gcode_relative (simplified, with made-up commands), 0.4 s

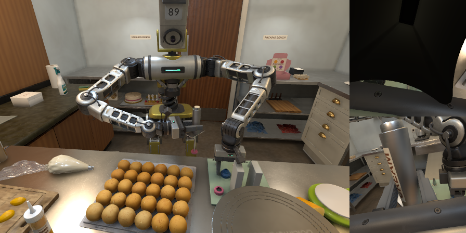R 369 91 189, -9 100 0, 100 9 0, 33. L 484 193 27, 0 0 -100, -17 -99 0, 54. Base. Camera 1041 -57 560, -90 6 -44, 7 100 0

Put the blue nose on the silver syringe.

T1 G91 G1 X0.0 Y0.0 Z0.0 A0.0 B0.0 C0.0 S0.0
T2 G91 G1 X0.1 Y0.2 Z-3.1
